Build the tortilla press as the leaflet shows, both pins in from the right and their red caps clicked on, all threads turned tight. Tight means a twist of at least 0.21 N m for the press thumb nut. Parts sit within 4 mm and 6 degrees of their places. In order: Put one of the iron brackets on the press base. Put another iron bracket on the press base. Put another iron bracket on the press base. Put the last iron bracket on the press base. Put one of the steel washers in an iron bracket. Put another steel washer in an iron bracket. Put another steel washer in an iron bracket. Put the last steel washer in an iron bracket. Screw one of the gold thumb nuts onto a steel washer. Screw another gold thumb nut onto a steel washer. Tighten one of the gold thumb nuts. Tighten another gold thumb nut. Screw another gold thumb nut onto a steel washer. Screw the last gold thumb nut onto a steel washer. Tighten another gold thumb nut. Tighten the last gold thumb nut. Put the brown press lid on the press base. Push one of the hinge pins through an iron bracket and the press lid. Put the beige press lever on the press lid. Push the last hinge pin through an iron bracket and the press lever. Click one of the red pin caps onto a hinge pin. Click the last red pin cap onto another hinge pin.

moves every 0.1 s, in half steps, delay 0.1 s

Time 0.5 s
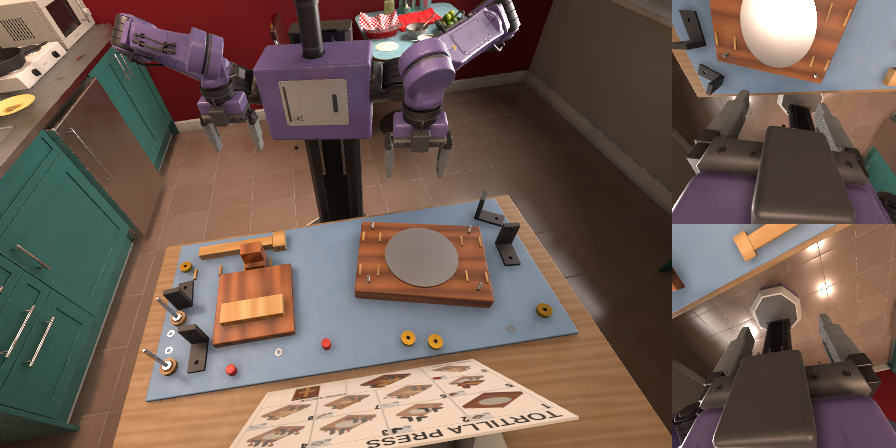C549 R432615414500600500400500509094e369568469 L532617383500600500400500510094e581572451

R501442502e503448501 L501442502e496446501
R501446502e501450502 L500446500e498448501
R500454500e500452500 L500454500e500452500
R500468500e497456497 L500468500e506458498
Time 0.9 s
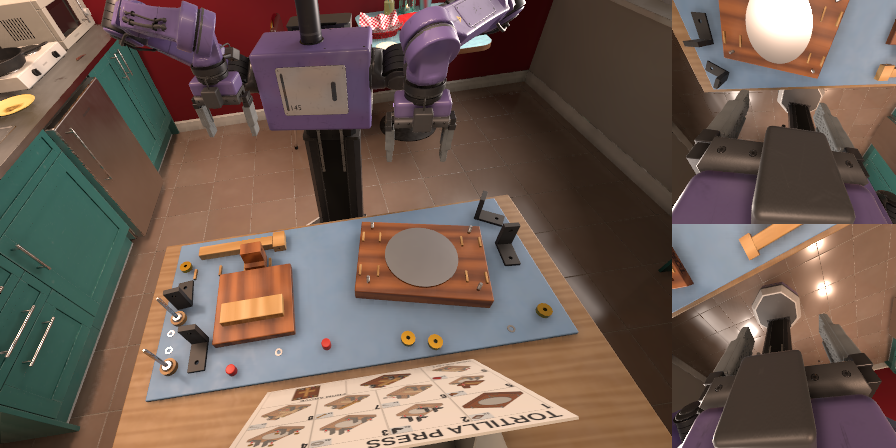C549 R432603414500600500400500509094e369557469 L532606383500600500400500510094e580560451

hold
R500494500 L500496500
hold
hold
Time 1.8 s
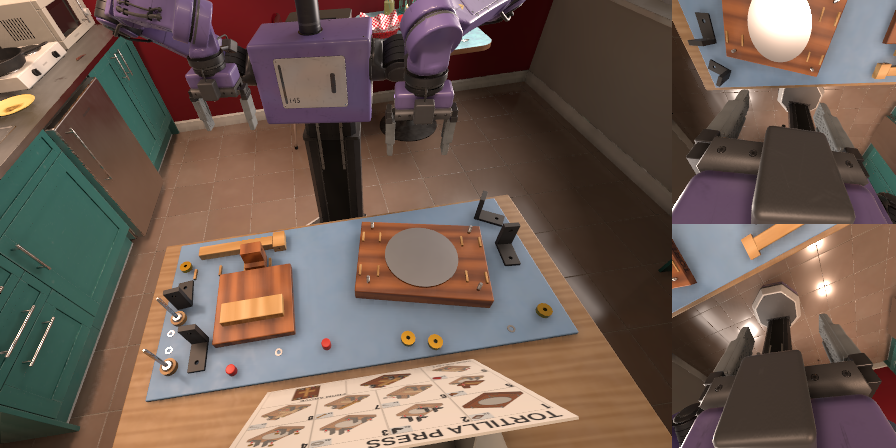C549 R432601413500600500400500509094e369553468 L533604384500600500400500509094e581557452

R500500500 B500500529
R503500501 L504500500 B500500537
B500500545
L503498501 B500500553
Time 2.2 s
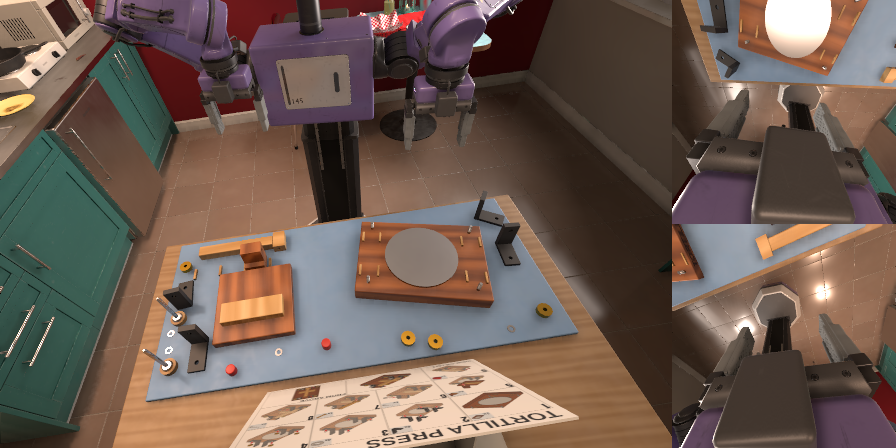C549 R441601410500600500400500500094e372553461 L544604389500600500400500500094e585557459

R502500499 L501498502 B500500560
B500500566
L503500501 B500500571
R503498501 B500500575
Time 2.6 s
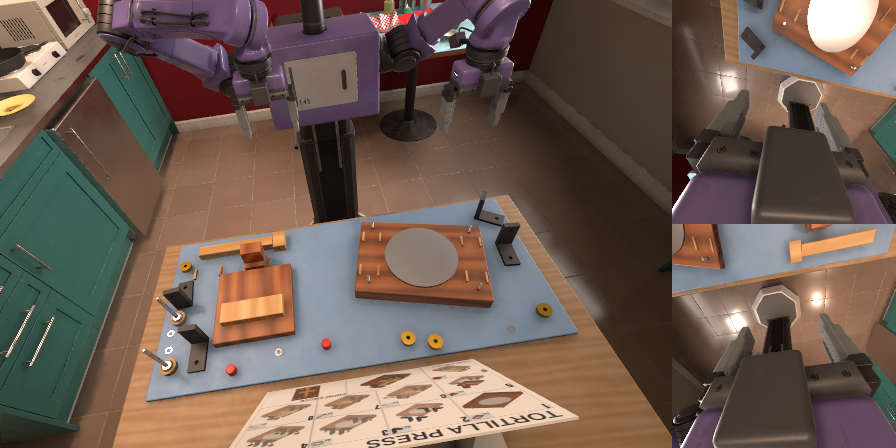C549 R463602405500600500402500479094e386553438 L567604406500600500402500479094e594557485

B500500579
L501500502 B500500582
B500500584
L499500503 B500500584
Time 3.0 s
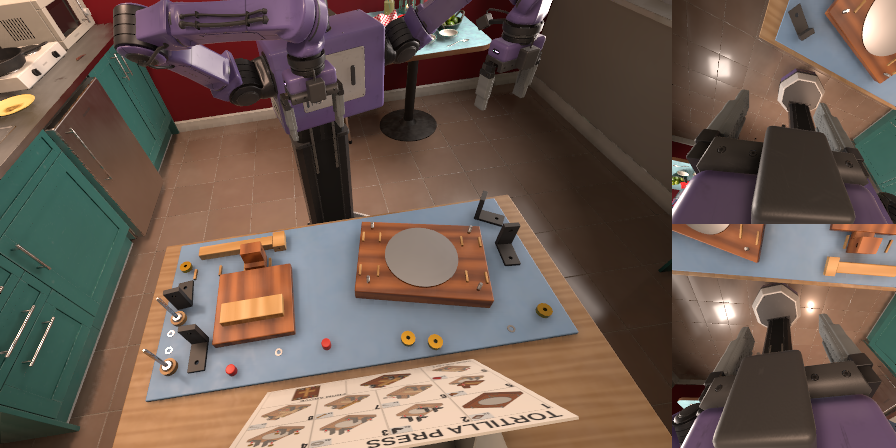C549 R488601404500600500410500457094e406553419 L590604430500600500410500457094e596557514

B500500584
B500500582
B500500579
B500500575
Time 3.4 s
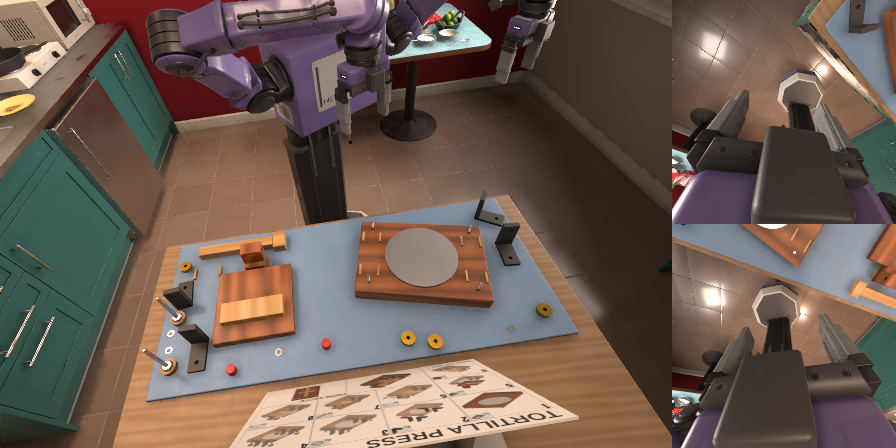C549 R514601410500600500423500436094e430553405 L606604460500600500423500436094e592557543

B500500571
B500500565
B500500558
B500500551
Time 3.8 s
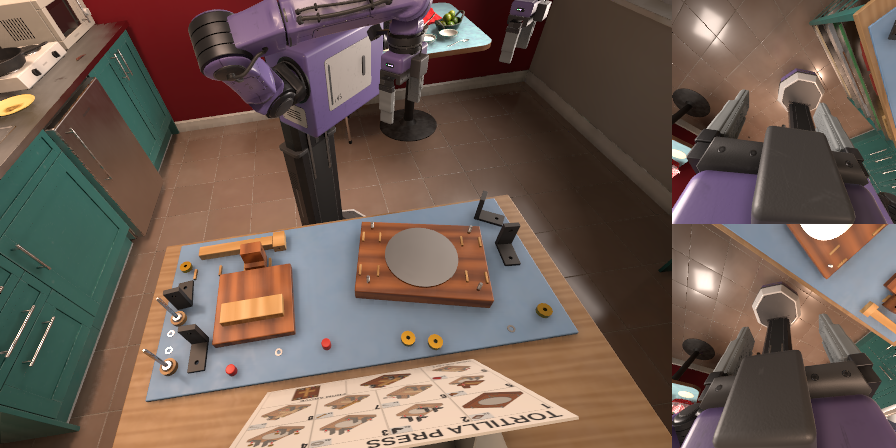C549 R532601420500600500437500422094e451553398 L613604487500600500437500422094e583557565

L499498498 B500500544
R497500499 B500500535
L499500496 B500500526
B500500517
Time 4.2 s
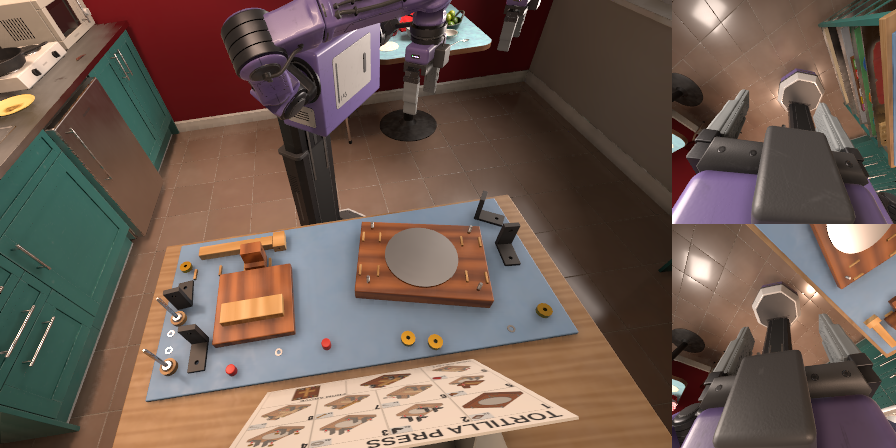C549 R542601426500600500446500416094e464553395 L615604501500600500446500416094e577557576

R499500496 L499500496 B500500508
B506500502
B519500499
B534500499
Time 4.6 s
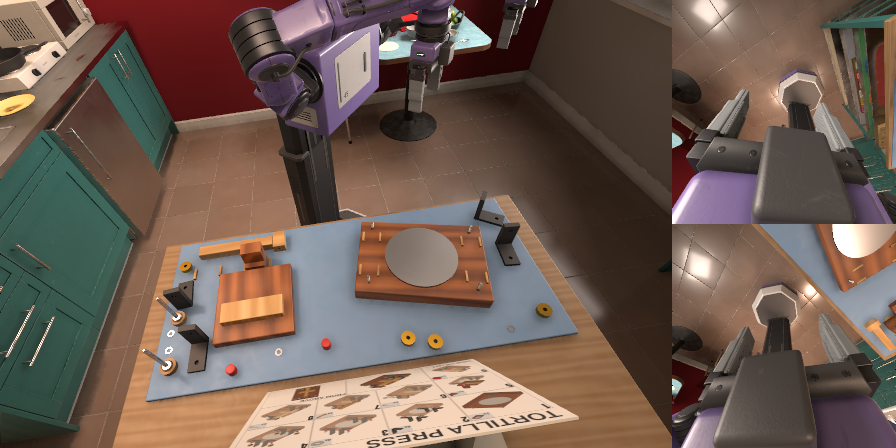C549 R543601427500600500447500415094e466553395 L615603503500600500447500415094e576557577

B547500500
B556500500
B560500500
B558500501
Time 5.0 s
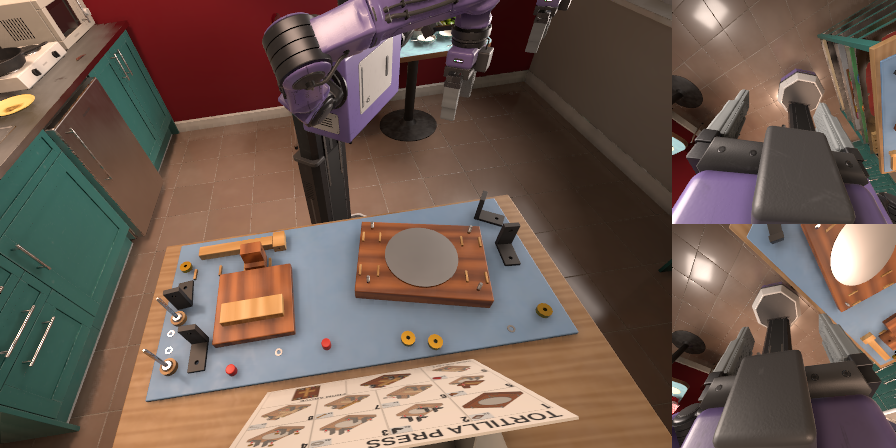C549 R565602413500600500447500415094e487553382 L637604489500600500447500415094e597557563

R494498502 B552500501
B541500500
B528500500
B513500500
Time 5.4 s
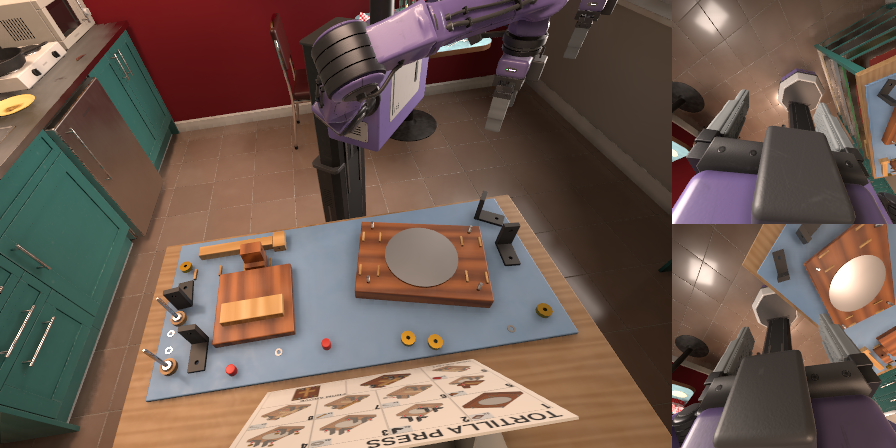C549 R581602403499600500447500415094e502553372 L653604479500600500447500415094e613557554

B503500494
B499500482
B499500467
L500500494 B499500454
